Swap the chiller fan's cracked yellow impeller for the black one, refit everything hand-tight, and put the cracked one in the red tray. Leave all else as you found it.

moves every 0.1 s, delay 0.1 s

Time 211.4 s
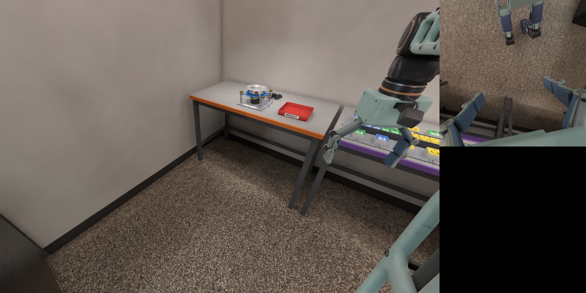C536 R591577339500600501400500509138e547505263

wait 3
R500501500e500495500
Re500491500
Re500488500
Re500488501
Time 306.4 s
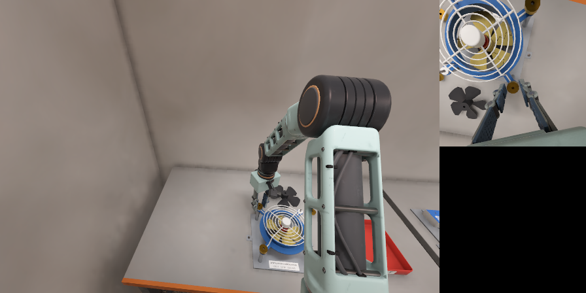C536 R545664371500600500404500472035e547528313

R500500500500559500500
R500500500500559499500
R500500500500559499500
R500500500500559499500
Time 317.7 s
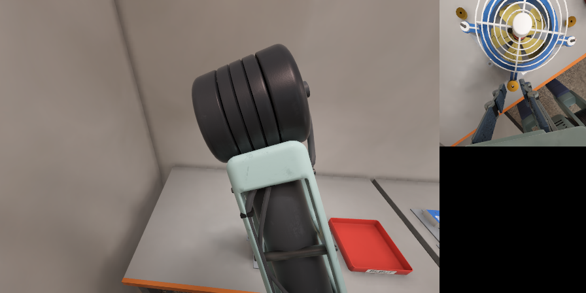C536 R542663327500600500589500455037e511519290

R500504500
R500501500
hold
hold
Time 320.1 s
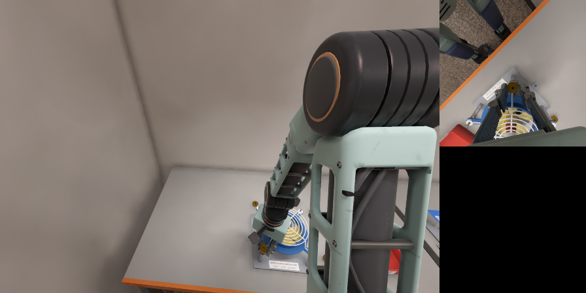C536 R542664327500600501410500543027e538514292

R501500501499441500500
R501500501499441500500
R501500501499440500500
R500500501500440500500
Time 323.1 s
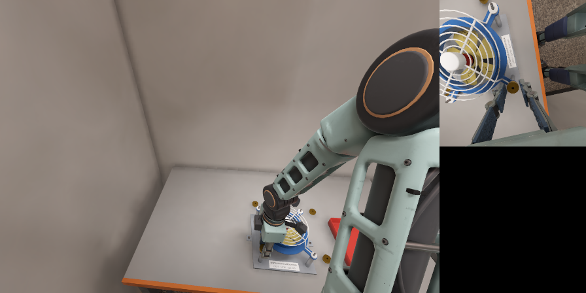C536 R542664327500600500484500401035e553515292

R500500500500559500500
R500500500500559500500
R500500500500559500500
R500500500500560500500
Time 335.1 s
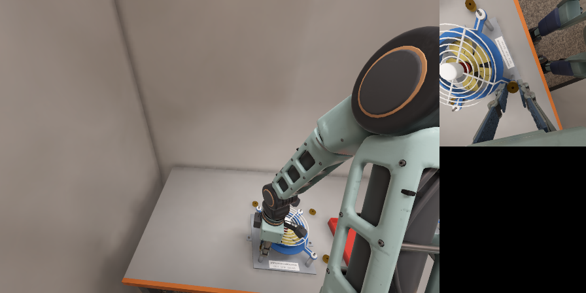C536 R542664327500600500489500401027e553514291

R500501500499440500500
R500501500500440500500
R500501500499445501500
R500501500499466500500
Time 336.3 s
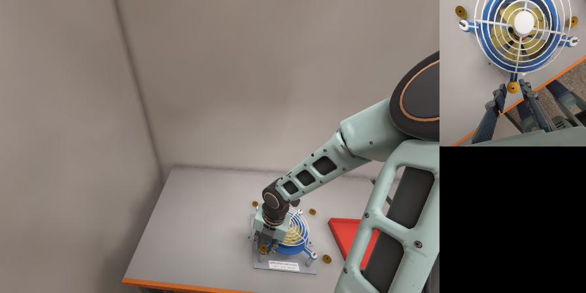C536 R542664327500600500589500455035e565517291

R500500500500548500500
R500500500500557500500
R500500499500559499500
R500500500500559499500
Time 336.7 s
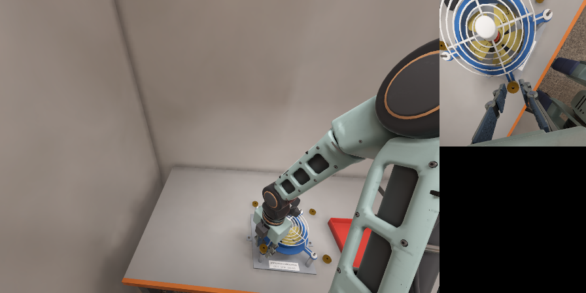C536 R542664327500600500549500413035e559516291

R500500500500560500500
R500499500500560500500
R500500500500559500500
R500500500500559499500
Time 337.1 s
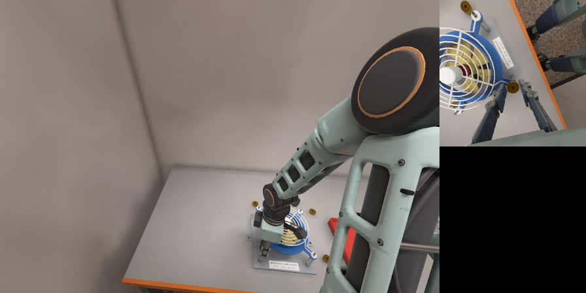C536 R542664327500600500462500408035e551514291

R500500500500560499500
R500500500500559500500
R500500500500559500500
R500500500500559500500
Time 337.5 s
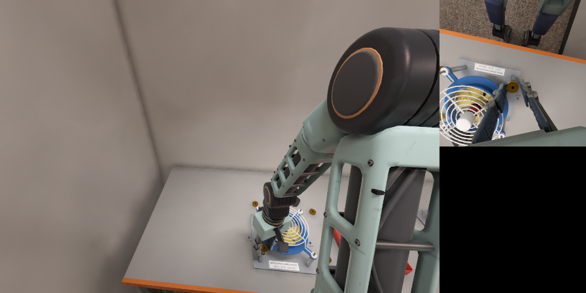C536 R542664327500600500404500472035e545514292

R500500500500559499500
R500500500500559499500
R500500500500560500500
R500500500500559500500
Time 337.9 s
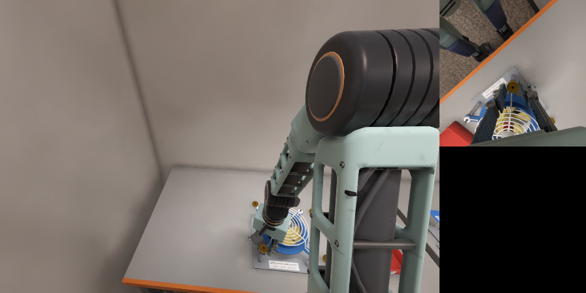C536 R542664327500600500418500557035e538514292

R500500500500559499500
R499500500500559499500
R500500500500560500500
R501500500500559500500
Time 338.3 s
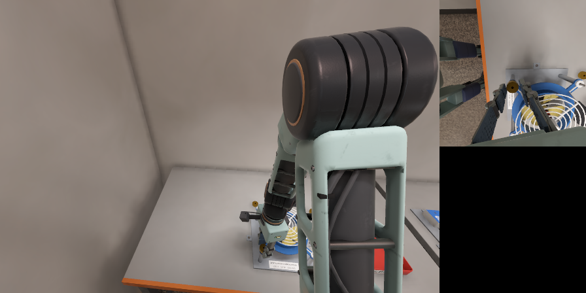C536 R542664327500600500494500600035e531514292

R500500500500558499500
R499500499500559499500
R500500499500560499500
R501500500500559499500
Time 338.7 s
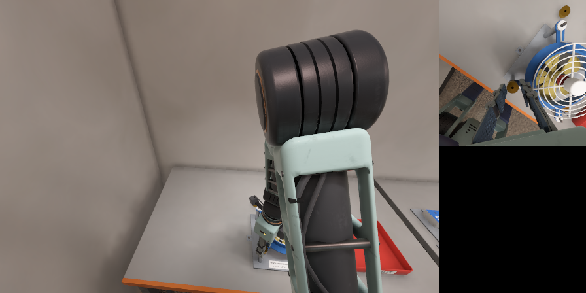C536 R542664327500600500574500567035e523516292

R500500501500559499500
R499501500501559499500
R500500500501556500485
R500500499500535500500
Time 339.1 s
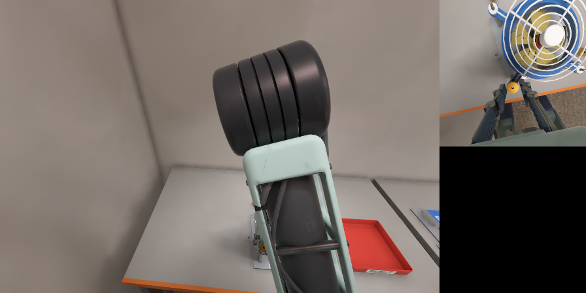C536 R542664327500600500599500484035e514518292

hold
hold
R500500500500500500500
R500500500500500500492
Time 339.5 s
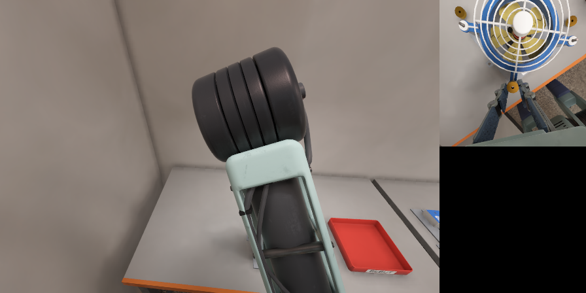C536 R542664327500600500589500455027e511519292

R500500500500496500500
R500501500500476500500
R500501500500454500500
R500501500500444500500
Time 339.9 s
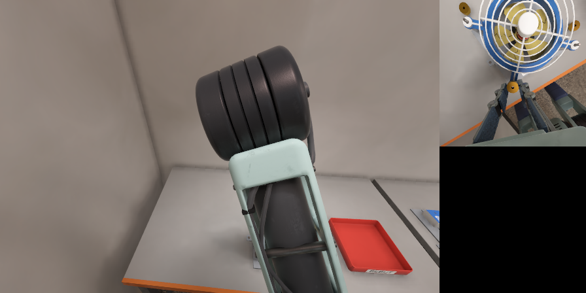C536 R542664327500600500595500469027e513519292

R500501500500441500500
R500501500499441501500
R500501500499441500500
R500501500500442500500
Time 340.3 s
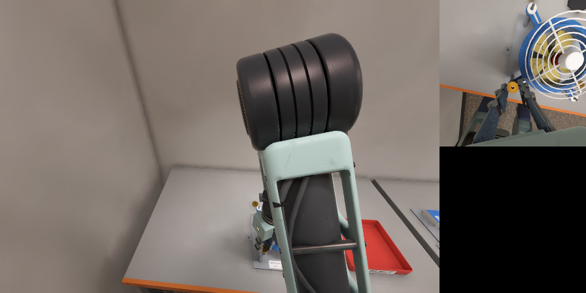C536 R542664327500600500586500551027e521516292

R500501500500442501500
R500501500499441501500
R500501500499441501500
R500501500499443501500
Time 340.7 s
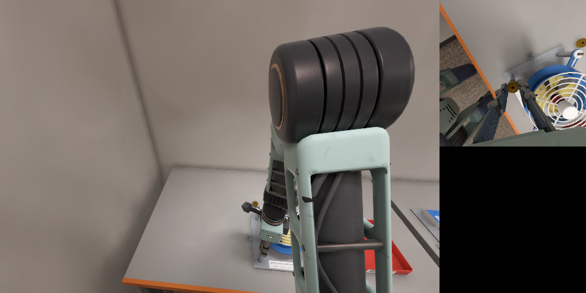C536 R542664327501600500516500599027e529514291

R500501500499442501500
R500501500499442500500
R500501500499442500500
R500501500499442500500
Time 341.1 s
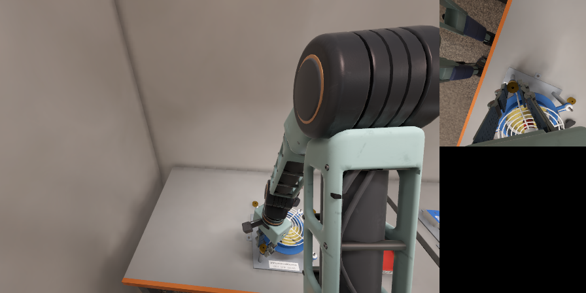C536 R542664327500600500435500576027e535513291

R500501500499442500500
R500501500499442500500
R500501500499442500500
R500501500499443500500
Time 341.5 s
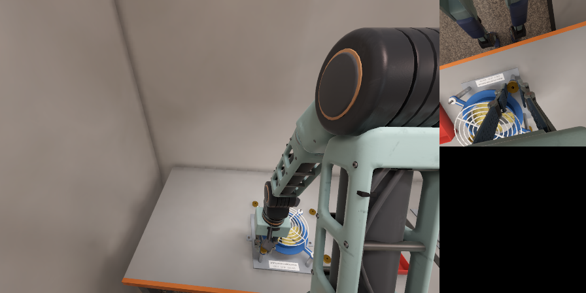C536 R542663327500600500400500498027e542513291

R500501500499442500500
R500501500499442500500
R500501500499442500500
R500501500499442501500
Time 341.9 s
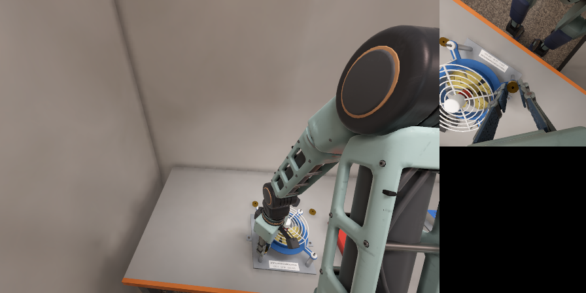C536 R542663327500600500437500422027e548514291

R500501500499442501500
R500501500499442500500
R500501500499443500500
R500501500499442501500
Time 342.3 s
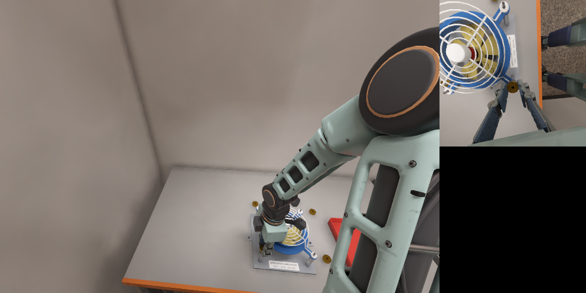C536 R542663327500600500519500402027e555514291

R500500500499442501500
R500498500499442500500
R500496500500446500500
R500496500500466500500
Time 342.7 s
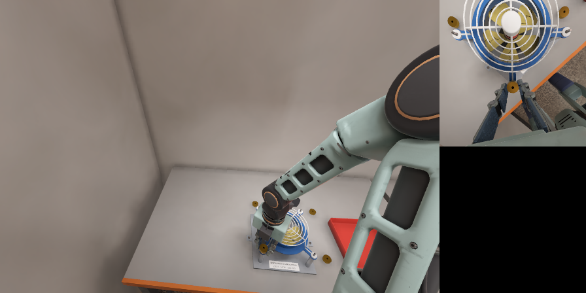C536 R542663327500600500587500451027e563516290

hold
hold
R500500500500500500500
hold
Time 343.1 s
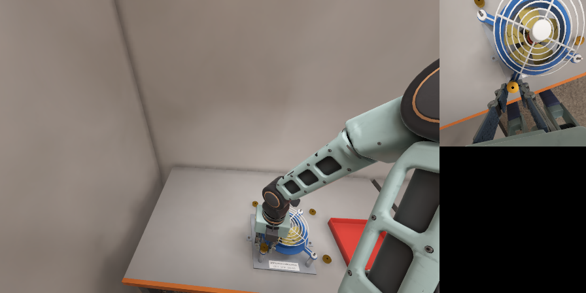C536 R542662327500600500598500479027e566517290

hold
R499489500500515500500
R497479502500531500500
R488480505500543500500
R477490510500550500500
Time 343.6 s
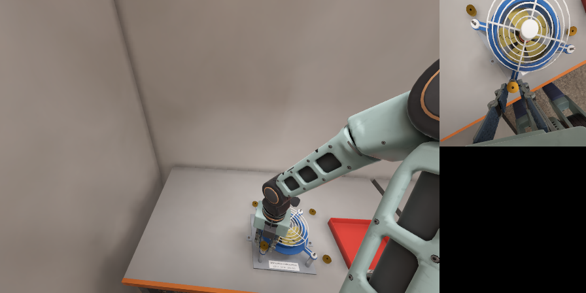C536 R541658328500600500591500458027e563514285

R470504515500553500500
R469517515500553500500
R472526513500554500500
R477531510501553500500
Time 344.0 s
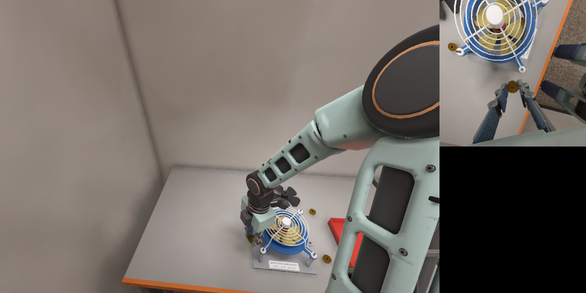C536 R530659333500600500536499407027e553515292

R484535507501554500500
R490537504501554500500
R495534502501554500500
R498530501501552500500
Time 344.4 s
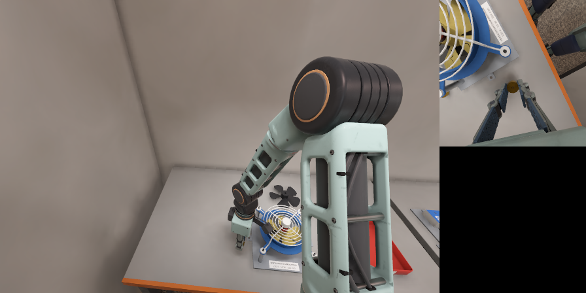C536 R522674336500600499457499410027e539523306

R500524500500545500500
R501520500500535500500
R500515500500520499500
R500510499
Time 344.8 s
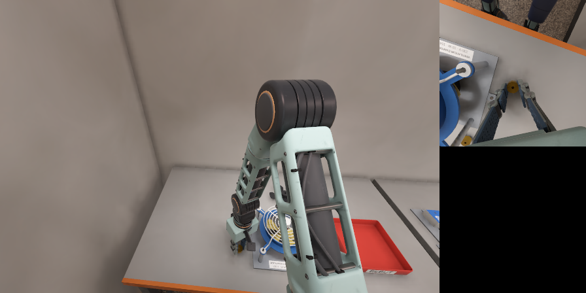C536 R522685336500600500410500456027e530531314

hold
R500502500
R500502500500500500500
hold
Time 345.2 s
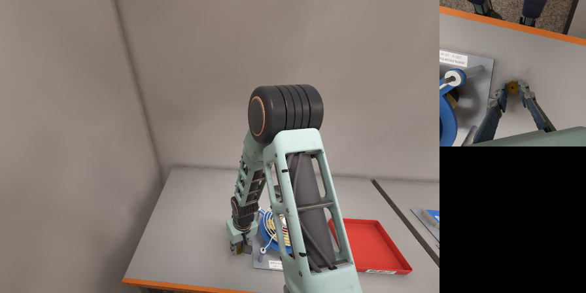C536 R522688336500600500408500462027e528532316

hold
R500502500500499500515
hold
hold
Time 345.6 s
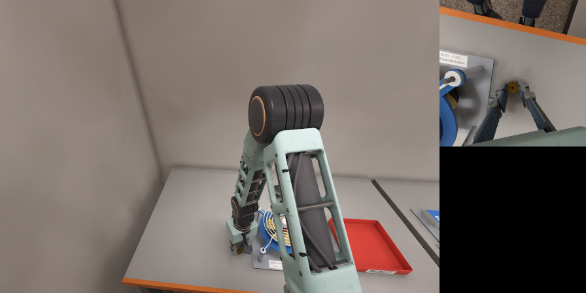C536 R522688336500600500407500462028e528532316

hold
R500497500
R500486500500500500500
R500472500500501500506
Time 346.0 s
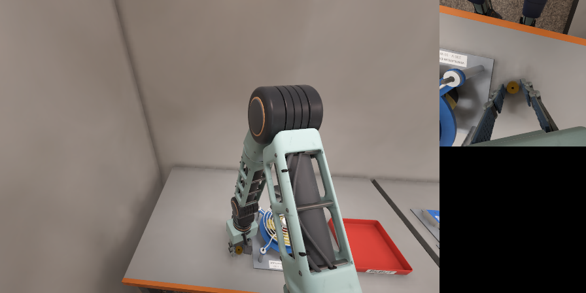C536 R522688336500600500408500462042e528532316

R500459499
R502451500500501500500
R508447502500502500500
R516448504
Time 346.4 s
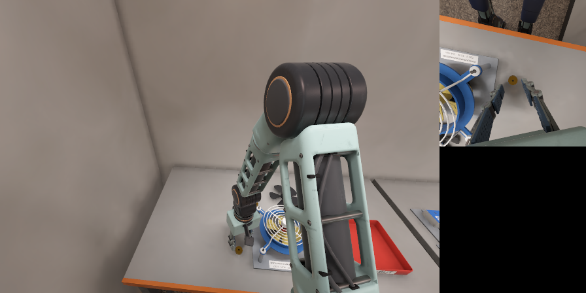C536 R522671336500600501407500463048e533521303

R529456507499501500500
R541465510499502500500
R548472512
R550476512499501500500
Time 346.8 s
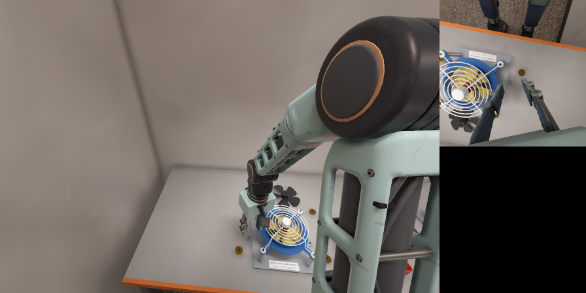C536 R534652339500600501406500465048e541511287

R552478513500502500500
R551483513
R545500511500502499500
R535517509
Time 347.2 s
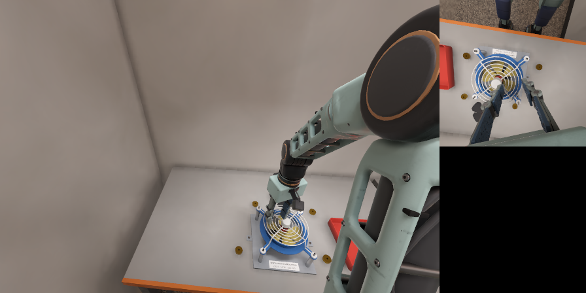C536 R556642345499600500406499467048e548510283

R520525505
R507525502500501499500
R500520500
R499513500
